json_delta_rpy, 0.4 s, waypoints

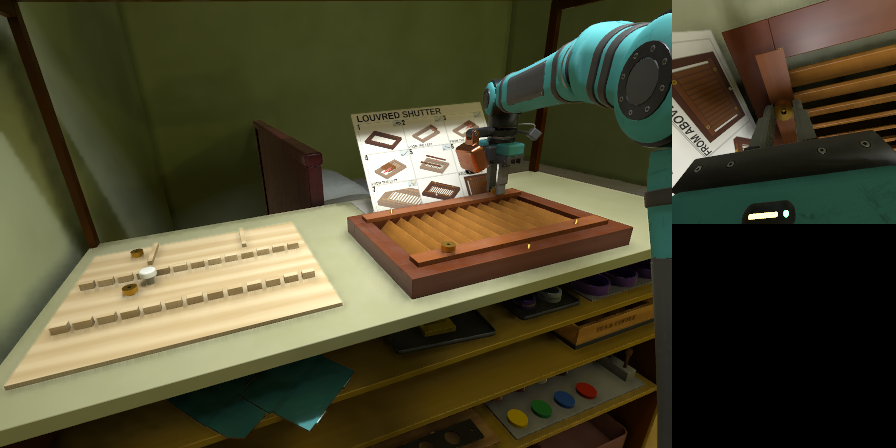R 829 -116 65, 0 0 -100, -97 -26 0, 25. Base. Camera -43 322 346, 93 -2 -37, -4 -100 -7

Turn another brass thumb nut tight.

{"arm": {"position": {"x": -0.7, "y": -0.2, "z": 0.5}, "rotation": {"roll": 0.0, "pitch": 0.1, "yaw": -55.8}, "grip": 0.17}}
